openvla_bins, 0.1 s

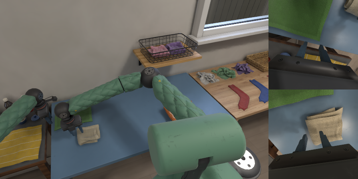R -347 262 1074, 16 73 67, 94 -32 12, 42. L -535 191 1114, 11 74 66, 38 59 -72, 41. Base. Camera 1714, -1 -77 -64

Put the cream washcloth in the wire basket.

129 133 132 128 129 127 98 128 128 128 128 128 128 94 128 128 128
